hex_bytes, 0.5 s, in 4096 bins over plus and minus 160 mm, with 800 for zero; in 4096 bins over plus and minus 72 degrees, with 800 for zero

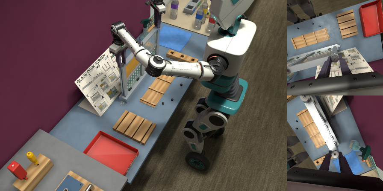R 88 1051 1520, 1 100 0, -43 1 90, 29. L -139 1050 1119, 0 100 0, -60 0 -80, 31. Base. Camera 2108, -1 77 64, 100 1 0

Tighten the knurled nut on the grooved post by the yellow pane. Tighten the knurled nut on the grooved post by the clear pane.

8008008007FE803756A7C80480180A8007FD757B28800800800
